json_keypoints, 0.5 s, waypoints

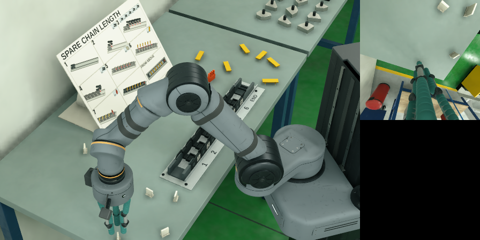R 546 -7 56, 1 0 -100, -94 -35 -1, 20. Base. Camera 639 940 1272, -20 -72 -67, -96 27 0
{"arm": {"points": [544.7, -7.0, 175.9, 564.8, 0.3, 56.1, 527.1, -13.7, 55.7]}, "base": [0.0, 0.0, 0.000]}

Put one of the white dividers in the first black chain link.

{"arm": {"points": [545.3, -9.5, 148.3, 555.8, -5.5, 28.4, 536.9, -12.6, 28.2]}, "base": [-0.1, -0.1, 0.000]}
